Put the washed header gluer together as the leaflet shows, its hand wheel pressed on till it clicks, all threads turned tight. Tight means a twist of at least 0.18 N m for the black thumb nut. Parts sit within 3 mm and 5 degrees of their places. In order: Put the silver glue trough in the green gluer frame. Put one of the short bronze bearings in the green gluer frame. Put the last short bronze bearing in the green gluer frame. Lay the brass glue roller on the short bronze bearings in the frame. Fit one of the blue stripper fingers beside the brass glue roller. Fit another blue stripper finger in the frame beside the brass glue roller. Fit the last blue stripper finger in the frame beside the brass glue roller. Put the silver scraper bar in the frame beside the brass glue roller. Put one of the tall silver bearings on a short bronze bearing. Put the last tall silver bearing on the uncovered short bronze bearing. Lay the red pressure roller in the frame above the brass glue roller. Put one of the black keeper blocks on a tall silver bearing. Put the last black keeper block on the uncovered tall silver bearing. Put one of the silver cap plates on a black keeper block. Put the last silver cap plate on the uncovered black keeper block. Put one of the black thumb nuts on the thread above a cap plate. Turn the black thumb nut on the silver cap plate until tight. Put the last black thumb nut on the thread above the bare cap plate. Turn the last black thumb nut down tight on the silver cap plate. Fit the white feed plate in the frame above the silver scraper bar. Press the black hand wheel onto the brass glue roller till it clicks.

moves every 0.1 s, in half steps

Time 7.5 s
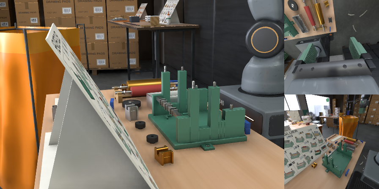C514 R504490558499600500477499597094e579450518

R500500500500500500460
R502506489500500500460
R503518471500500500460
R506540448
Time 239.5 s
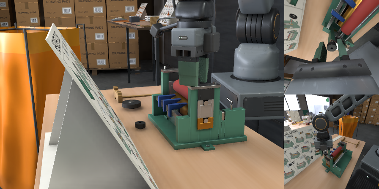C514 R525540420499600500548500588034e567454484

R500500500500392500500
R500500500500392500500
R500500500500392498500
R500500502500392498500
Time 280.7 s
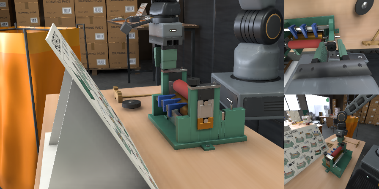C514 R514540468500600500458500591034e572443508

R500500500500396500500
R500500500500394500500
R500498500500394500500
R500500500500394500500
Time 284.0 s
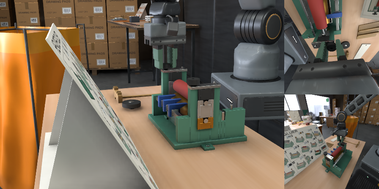C514 R514539467500600500402500481025e572443508

R500500502500606502500
R500500502500606502500
R500500502500606500500
R500500502500606500500
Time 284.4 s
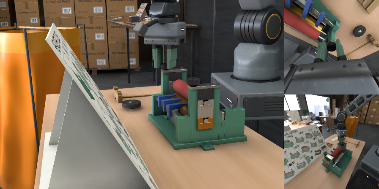C514 R513539467500600500417500555025e572443508

R500500502500606500500
R502502502500606500500
R502502502500606500500
R502502502500604500500
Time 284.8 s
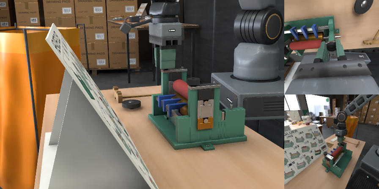C514 R513540468499600500479500598025e572443508

R502502502500604500500
R502502500500606500500
R502502500500606500500
R502502500500606500500
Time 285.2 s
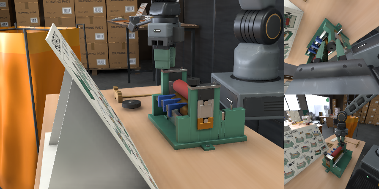C514 R513540468499600500553501585025e572443508

R502502500500608500500
R502502500500606500500
R500502500500606500500
R500502500500606500500
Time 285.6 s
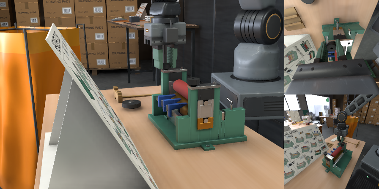C514 R514540468499600500597501523025e572443508

R500502500500606500500
R500502500500606500500
R500502500500602500500
R500502500500588500500
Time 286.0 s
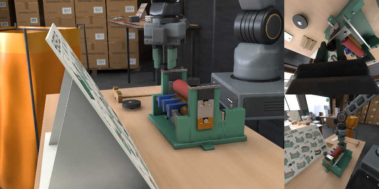C514 R514540468499600500587501450025e572443508

R500502500500570500500
R500502500500540500500
hold
hold
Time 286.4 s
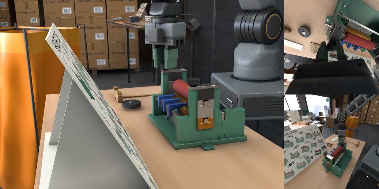C514 R514540468499600500572500430025e572443508

hold
R500502500500498500510
R500500500500490500509
R500500500500468500500
R500500500500444500500
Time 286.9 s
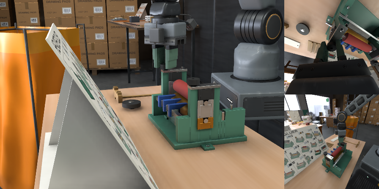C514 R514540468499600500581501442025e572443508

R500500500500420500500
R500500500500402500500
R500500500500394500500
R500500500500392500500
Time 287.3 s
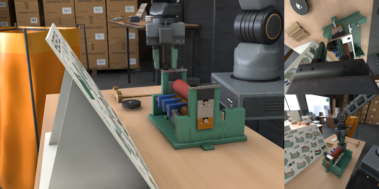C514 R514540468499600500600501509034e572443508

R500500500500392500500
R500500500500392500500
R500500500500392500500
R500500500500392498500
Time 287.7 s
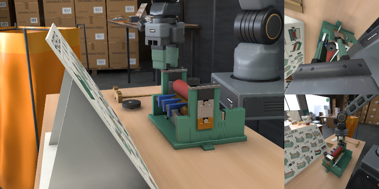C514 R514540468499600500563501577034e572443508

R500500500500392498500
R500500500500392500500
R500500500500392500500
R500500500500392500500
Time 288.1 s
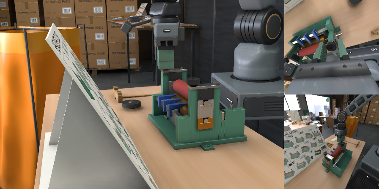C514 R514540468500600500489500599034e572443508

R500500500500392500500
R500500500500396500480
R500500500500410500500
R500500500500430500500
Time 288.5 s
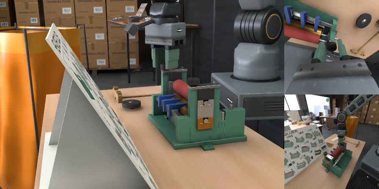C514 R514540467499600500428500569030e572443508

R500500502500460500500
R500500500
R500500500500498500500
hold
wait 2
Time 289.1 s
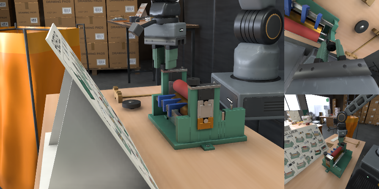C514 R514540468499600500420500560024e572443508

R500500500500526500500
R500500500500556500500
R500500500500582500500
R500500500500598500500
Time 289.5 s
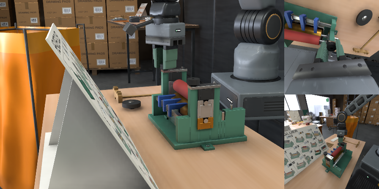C514 R514540468499600500446500584024e572443508

R500500500500606500500
R500500500500604500500
R500500500500590500500
R500500500500572500500
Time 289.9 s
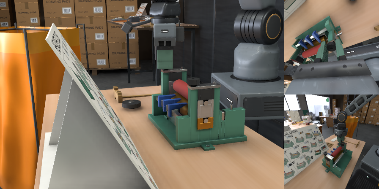C514 R514540468499600500516501599024e572443508

R500500500500554500500
R500500500500540500500
R500500500500542500500
R500500500500548500500
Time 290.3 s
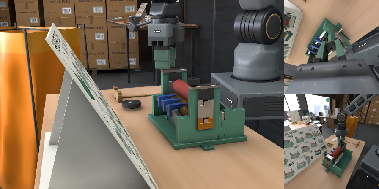C514 R514540468499600500550501587024e572443508

R500500500500552500500
R500500500500554500500
R500500500500554500500
R500500500500552500500
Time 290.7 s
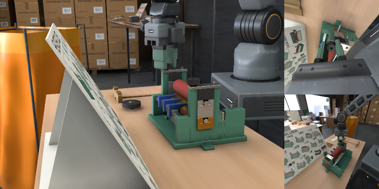C514 R514540467499600500579501561024e572443508

R500500502500552500500
R500500502500554500500
R500500502500554500500
R500500502502552500500
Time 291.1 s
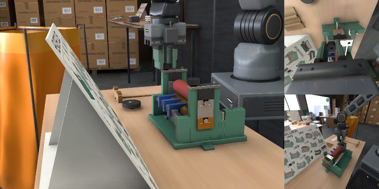C514 R514540467499600499596501527024e572443508

R500500502502554500500
R500500502500554500500
R500500502500554502500
R500500502500552502500
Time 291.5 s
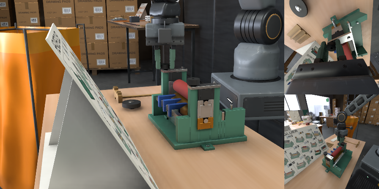C514 R514540467499600500599501488024e572443508

R500500500500496500500
hold
hold
hold
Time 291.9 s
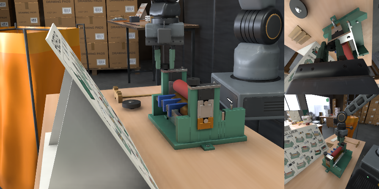C514 R514540468499600500599501489024e572443508

hold
R500500500500512500500
R500500500500522500500
R500500500500528500500
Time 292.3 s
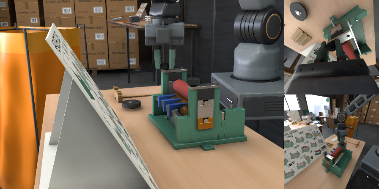C514 R514540468499600500598501480023e572443508

R500500500500528500500
R500500500500520500500
hold
hold
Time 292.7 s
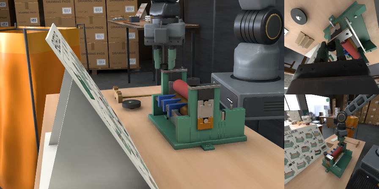C514 R514540468499600500596501470023e572443508

R500500500500504500511
hold
R500500500500502500500
hold
hold
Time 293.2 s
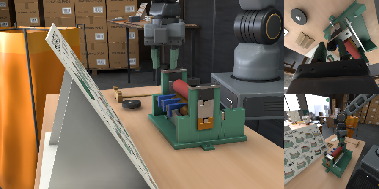C514 R514540467499600500595501470034e572443508

hold
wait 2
R500480500500500500538
R496464503
R482466513500498500500
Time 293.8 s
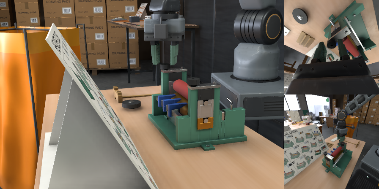C514 R513536468499600500595501469040e574443509

R462480528500494500500
R436494545500490500500
R416504558500488500500
R406514568500486500500
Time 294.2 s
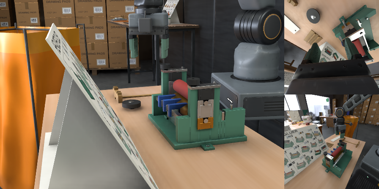C514 R501534476499600500597500475073e568444509

R402520571500482500500
R402528571500480500500
R402534571500480500500
R404542570500480502500
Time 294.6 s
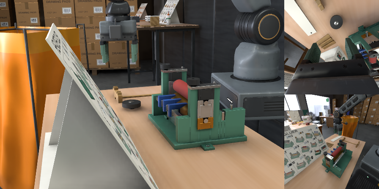C514 R480539491500600499599500489072e553451511

R408548568500480502500
R411560563500480502500
R416570558500482502500
R433580549500484502500
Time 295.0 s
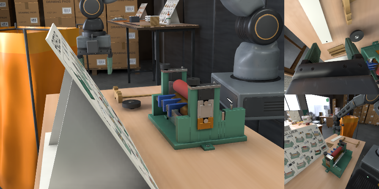C514 R461551504500600499600500503072e536463514

R449582537502488502500
R469570521502492502500
R485554508500494502500
R496528501
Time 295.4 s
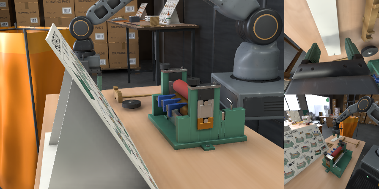C514 R454566510500600500600500510072e527474516

R500510500
hold
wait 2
R500500498
hold
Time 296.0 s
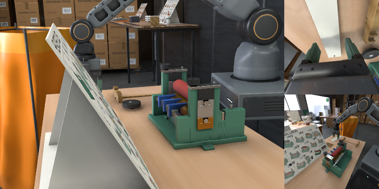C514 R454567510499600500599501510072e527474516

hold
hold
R500510500
R498520498
R498526498
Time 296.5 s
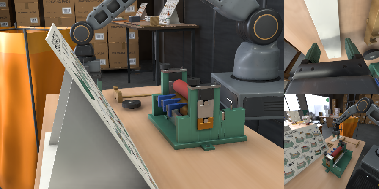C514 R454569509499600500599501510072e526475516

R498526498
R498522500
R498516500
R500508500
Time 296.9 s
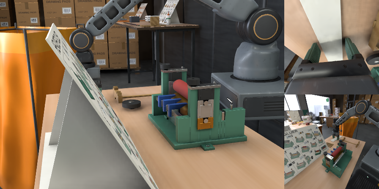C514 R453574509499600500599501510072e524478515

hold
R500500500500500498500
R500498500500500498472
hold
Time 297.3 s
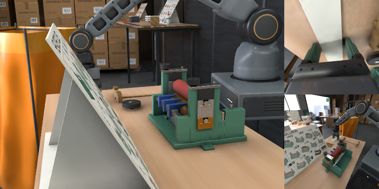C514 R453574509500600500599500510072e524478515

hold
hold
hold
hold
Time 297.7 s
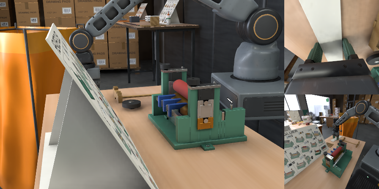C514 R453574509500600500599500510056e524478515

hold
hold
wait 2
R500478500
R504452497
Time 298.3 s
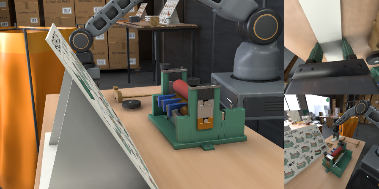C514 R453573509500600500599500510055e525478515

R515424490500498500500
R531408477
R554404461500496500500
R573412448
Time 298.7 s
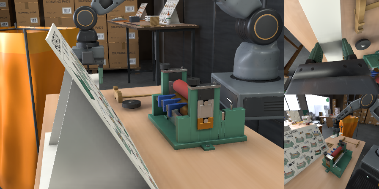C514 R460555505499600500599501512055e534465514

R585424438500496500500
R592436430500496498500
R598448427500496498500
R600458427502496498500
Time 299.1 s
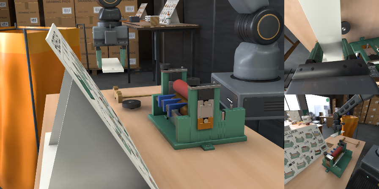C514 R479541491499600500599501515055e551452510

R601464425502496498500
R603470422500496498500
R605476422500496500500
R607480422500496500500
